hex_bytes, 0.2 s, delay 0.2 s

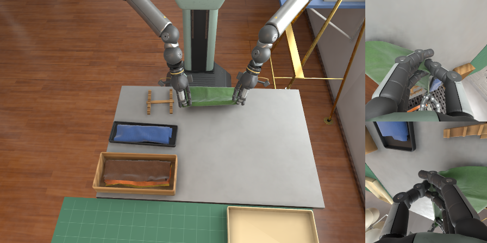R -25 990 737, 19 90 -40, 4 40 92, 0, tips 0 0 143, 23 -5 144, 0 12 151, -23 -2 145. L 223 1004 755, -31 87 -38, -6 -42 -91, 0, tips 0 5 144, 23 5 144, 0 -8 150, -23 2 144. Base. Camera 1870, -3 84 54, 100 4 0

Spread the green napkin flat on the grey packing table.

8017CE8198187F3821FFB80080080080080080080080080080080080080E84481F7F47FE802FFF800800800800800800800800800800800800800800800
